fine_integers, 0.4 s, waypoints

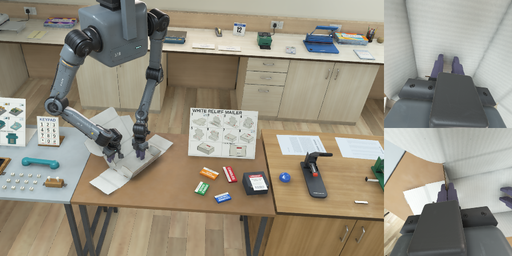R 114 -208 75, -28 -3 -96, -10 100 0, 6. L 161 -24 16, 0 -4 -100, -100 -9 0, 24. Base. Camera 1461 -1018 1442, -54 60 -59, 72 69 4
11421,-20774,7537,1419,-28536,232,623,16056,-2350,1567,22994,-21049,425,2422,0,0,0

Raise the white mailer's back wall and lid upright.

14177,-20136,5484,1333,-28396,187,3,16351,-1059,8147,22928,-21065,434,2422,3,-6,1
